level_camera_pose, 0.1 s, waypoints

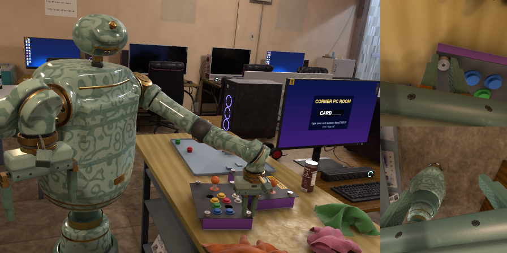R -272 352 594, 1 100 1, -74 1 -68, 110. L 235 557 977, 1 100 0, -100 1 -9, 18. Base. Camera 1463, 2 27 96, 100 -7 0
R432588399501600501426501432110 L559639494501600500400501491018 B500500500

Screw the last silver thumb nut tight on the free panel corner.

L559639494500600500401500490028 B500499500
